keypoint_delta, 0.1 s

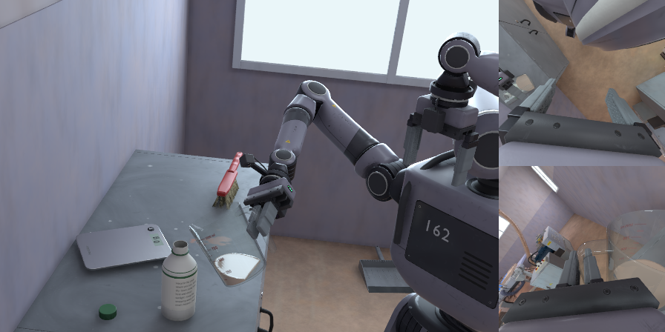R 66 635 1081, -25 26 -93, -76 54 36, 14. L 365 442 1010, 0 100 0, 64 0 -77, 94. Camera 894, 3 42 91, 100 -8 0

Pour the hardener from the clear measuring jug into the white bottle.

R491486469460503511486490504 L500500500501500500501500500
